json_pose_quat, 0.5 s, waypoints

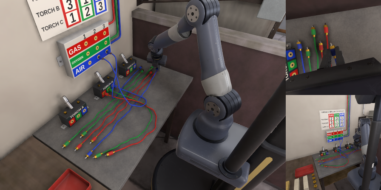R 479 -263 72, 6 -35 -93, -99 -17 0, 15. Base. Camera 88 620 748, 35 -63 -69, -86 -51 3
{"arm": {"position": [0.479, -0.263, 0.072], "rotation": [0.117, 0.753, -0.633, 0.138], "gripper": 0.015}, "base": [0.000, 0.000, 0.000]}

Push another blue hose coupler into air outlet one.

{"arm": {"position": [0.542, -0.242, 0.164], "rotation": [0.075, 0.900, -0.398, 0.164], "gripper": 0.000}}
